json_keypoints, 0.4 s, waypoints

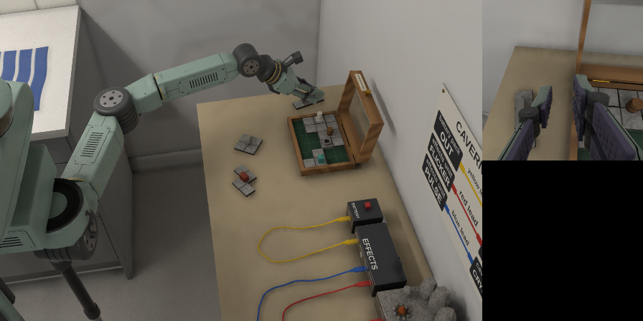R 846 489 898, 76 10 -65, 13 -99 0, 23. Camera 590 -692 1976, 2 66 -75, 99 -9 -6
{"arm": {"points": [755.0, 476.7, 975.7, 842.8, 510.0, 898.0, 848.5, 467.5, 898.1]}}

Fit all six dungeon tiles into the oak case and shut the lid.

{"arm": {"points": [739.7, 518.6, 953.3, 822.2, 574.7, 880.2, 839.5, 517.4, 880.3]}}
